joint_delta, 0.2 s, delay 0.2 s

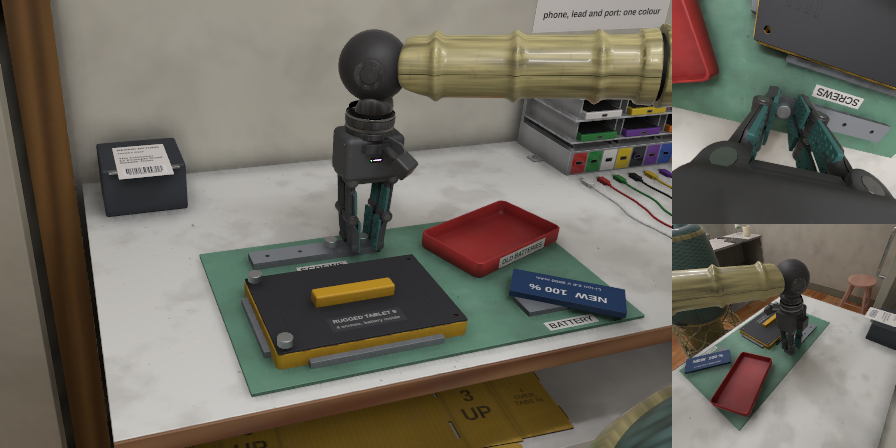R joints 111 31 74 94 -72 -85 -120, 776 -58 33, -1 0 -100, 0 100 0, 22. Torso joints 394. Camera -31 285 513, 82 -31 -47, -33 -94 5

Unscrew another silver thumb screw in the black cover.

R506500500499504498504500
